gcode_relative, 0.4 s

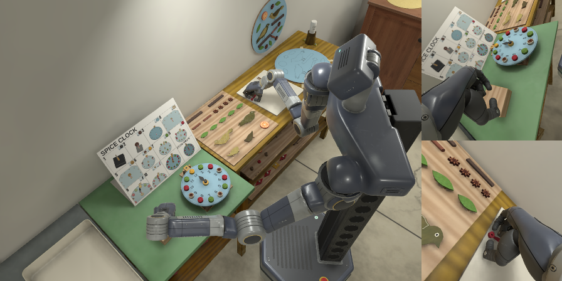R 324 -599 6, 0 0 -100, 88 -48 0, 12, tips 17 28 107, 17 66 107, 6 43 74, -10 40 66, -21 39 59. L 616 219 157, 0 0 -100, -14 99 0, 9, tips 17 -30 106, 18 -64 108, 7 -44 74, -10 -40 66, -21 -39 60. Base. Camera 353 738 1296, 11 -62 -77, -99 -9 -7

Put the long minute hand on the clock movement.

T1 G91 G1 X-0.1 Y0.1 Z-1.7 A0.0 B0.0 C0.0 S7.7
T1 M100 (thumb) 0.0 4.9 0.0
T1 M100 (index) 0.1 -2.4 1.3
T2 G91 G1 X0.0 Y0.0 Z0.0 A0.0 B0.0 C0.0 S9.2
